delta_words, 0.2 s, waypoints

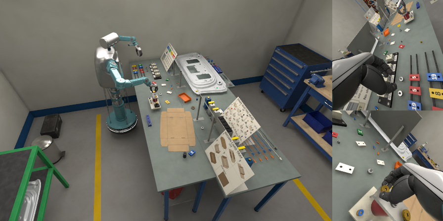R -141 1324 1722, -1 100 0, 90 1 43, 16, tips 15 31 124, 24 60 125, 6 63 125. L -377 1223 2425, 1 100 -1, -80 1 60, 28, tips 15 -25 125, 24 -68 126, 6 -68 125. Base. Camera 1466, 0 69 73, 100 0 0

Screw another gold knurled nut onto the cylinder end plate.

R right 1 cw 10 close 15t502520493i498492497m500491496 L right 0 close 1t500500500i500500500m500500500 B500500500
